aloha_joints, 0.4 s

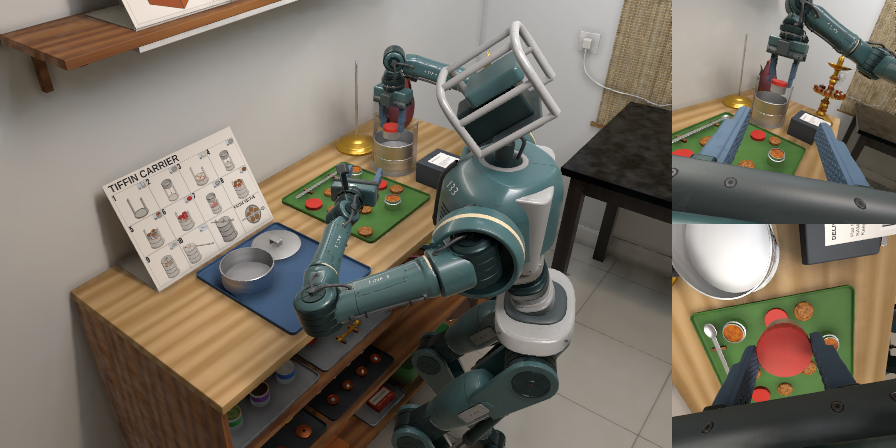R joints 113 84 -96 96 -85 107 122, 381 -492 213, 0 1 -100, -94 33 0, 53. L joints 74 30 -85 116 -53 5 -50, 369 -137 249, 3 -100 1, -100 -3 1, 68. Torso joints 326. Base. Camera -2 1194 1050, 26 -78 -57, -95 -30 -3
[1.288, 0.526, -1.482, 2.025, -0.925, 0.081, -0.879, 0.62, 1.979, 1.470, -1.668, 1.675, -1.487, 1.873, 2.127, 0.48, 0.326, 0.000, 0.000, 0.000]

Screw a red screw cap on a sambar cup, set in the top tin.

[1.286, 0.524, -1.480, 2.024, -0.926, 0.082, -0.880, 0.62, 1.889, 1.477, -1.677, 1.372, -1.581, 1.782, 1.748, 0.39, 0.326, 0.000, 0.000, 0.000]
